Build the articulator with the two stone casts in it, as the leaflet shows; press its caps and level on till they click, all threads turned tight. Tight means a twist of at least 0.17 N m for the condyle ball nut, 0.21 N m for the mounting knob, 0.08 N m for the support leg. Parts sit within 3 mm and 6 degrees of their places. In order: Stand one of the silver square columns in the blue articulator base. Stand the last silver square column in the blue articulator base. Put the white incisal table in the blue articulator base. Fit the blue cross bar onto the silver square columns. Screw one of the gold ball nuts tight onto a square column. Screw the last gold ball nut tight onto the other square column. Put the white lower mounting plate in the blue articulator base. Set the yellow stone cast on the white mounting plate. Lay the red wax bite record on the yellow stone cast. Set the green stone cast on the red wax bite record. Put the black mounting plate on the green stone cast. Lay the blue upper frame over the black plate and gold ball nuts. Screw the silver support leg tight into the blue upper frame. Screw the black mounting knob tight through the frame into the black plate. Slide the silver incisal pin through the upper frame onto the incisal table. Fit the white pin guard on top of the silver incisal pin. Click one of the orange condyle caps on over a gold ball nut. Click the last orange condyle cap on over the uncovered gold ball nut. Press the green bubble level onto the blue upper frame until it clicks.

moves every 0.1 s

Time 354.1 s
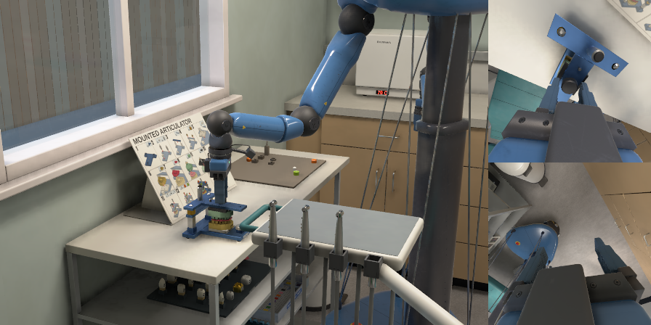C517 R695666913500600500582500557094e681631838 L484664693500600500503500600040e549615738

L500499500500447500500
L500500500500447500500
L500500500500447500500
L500500500500447500500
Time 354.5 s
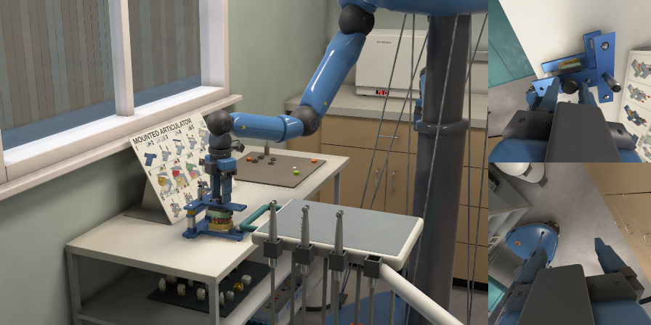C517 R695666913500600500582500557094e681631838 L484664693500600500428500570040e549615738

L500500500500447500500
L500500500500447500500
L500499500500447500500
L500499500500447500500
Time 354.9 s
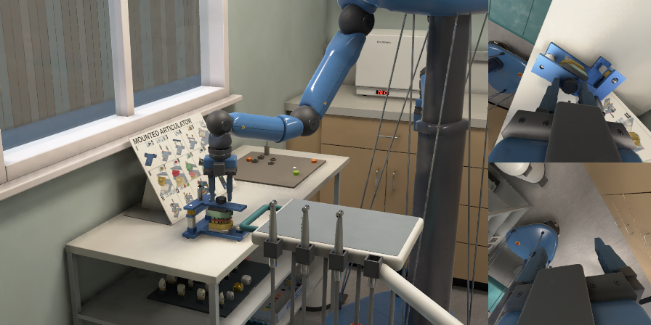C517 R695666913500600500582500557094e681631838 L484664693500600500400500505040e549615738

L500500500500447500500
L501500500500447500500
L500500499500447500500
L500500500500447500500
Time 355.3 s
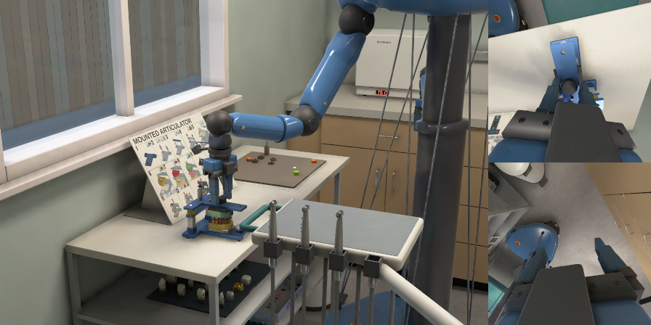C517 R695666913500600500582500557094e681631838 L484664693501600500428501431040e549615738

L500499500499447500500
L500499500499447500500
L500500500500447500500
L500500500500450500500
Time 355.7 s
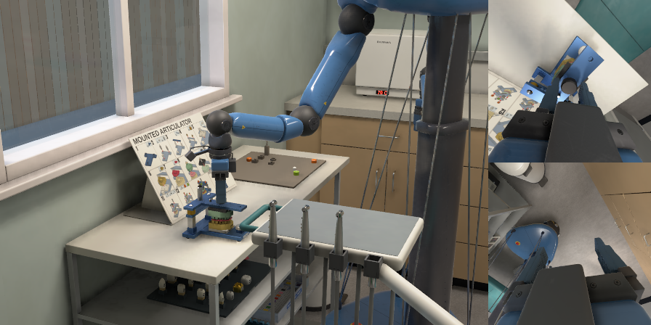C517 R695666913500600500582500557094e681631838 L484664693501600500502500400040e549615738

L500500500500470500500
L500500500500490500500
hold
L500499500500500500460
hold
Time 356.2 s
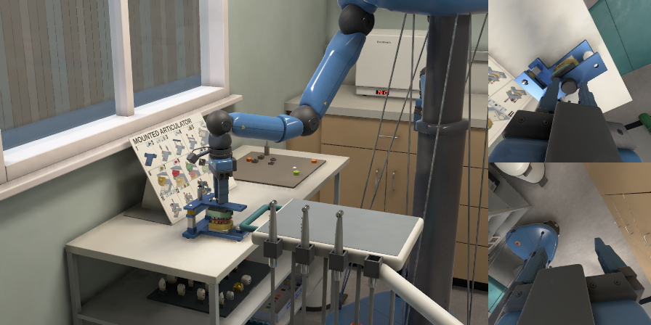C517 R695666913500600500582500557094e681631838 L484664693501600500529500404040e549615738

L500500500
hold
hold
hold
hold
